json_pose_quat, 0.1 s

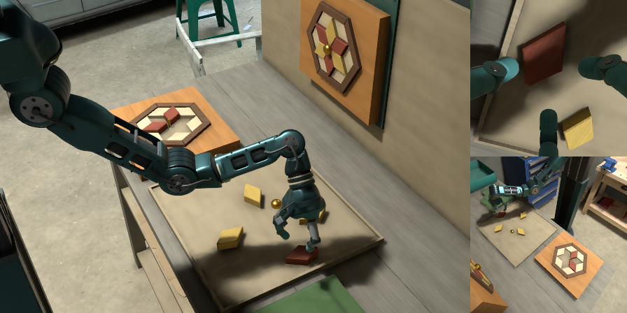R 552 -239 85, -1 1 -100, 7 100 1, 61, tips 0 -39 152, 33 19 152, -33 19 152. Base. Camera 43 -1060 1098, 31 72 -62, 90 -43 -6
{"arm": {"position": [0.552, -0.239, 0.085], "rotation": [0.003, -0.036, -0.999, -0.003], "gripper": 0.061, "thumb": [0.000, -0.039, 0.152], "index": [0.033, 0.019, 0.152], "middle": [-0.033, 0.019, 0.152]}, "base": [0.000, 0.000, 0.000]}

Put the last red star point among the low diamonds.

{"arm": {"position": [0.552, -0.246, 0.072], "rotation": [-0.001, -0.042, -0.999, 0.001], "index": [0.034, 0.019, 0.152]}}
